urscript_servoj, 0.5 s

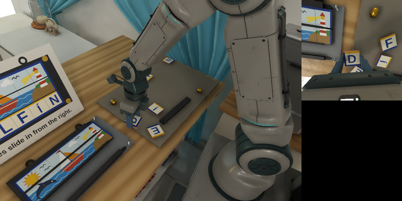R joints -14 21 -19 130 14 30 -23, 434 -22 58, 0 0 -100, 11 -99 0, 49. Torso joints 473. Camera 189 395 626, 29 -66 -70, -87 -48 9
servoj([-0.2398, 0.3735, -0.3375, 2.2689, 0.2367, 0.5267, -0.3945])
rq_move(142)
set_torso([0.473])

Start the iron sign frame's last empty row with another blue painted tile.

servoj([-0.3162, 0.4164, -0.3711, 2.2753, 0.3019, 0.4922, -0.1718])
rq_move(165)
